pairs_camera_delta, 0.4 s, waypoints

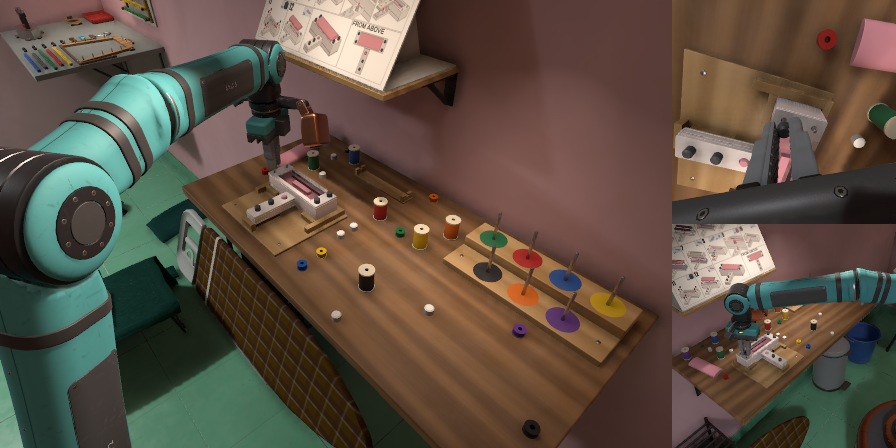R -143 -144 982, 2 77 63, 35 -60 72, 12. Camera 588, -3 -78 -63

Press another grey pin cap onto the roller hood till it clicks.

position x=-1 y=+0 z=+2 rotation rx=+0.2 ry=+0.0 rz=+0.0 grip=-12
